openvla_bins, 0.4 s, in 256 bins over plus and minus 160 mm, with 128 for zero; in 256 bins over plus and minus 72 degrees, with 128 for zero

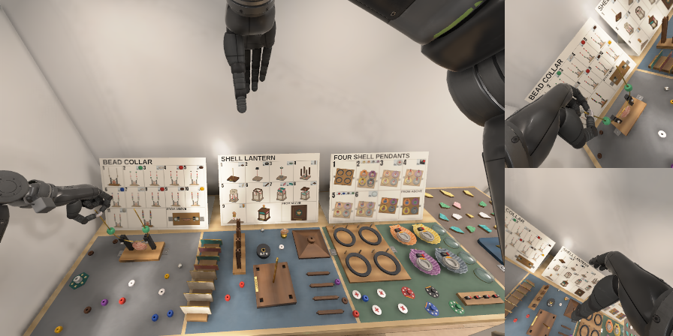R -20 -135 341, 0 80 60, -5 -60 80, 96, tips 15 -12 123, 21 106 124, 4 106 125, -13 107 122, -28 104 102. L -467 144 562, 0 80 60, -38 55 -74, 5, tips 18 -32 106, 18 -60 108, 7 -45 64, -10 -42 58, -22 -41 52. Base. Head -3 36. Camera 676, 0 -80 -60

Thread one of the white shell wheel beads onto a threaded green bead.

128 128 128 128 128 128 255 128 128 128 128 128 128 128 128 128 128 128 128 128 128 128 128 134 132 128 128 128 20 128 132 129 127 125 129 128 128 128 128 128 128 128 128 128 128 128 128 128 128
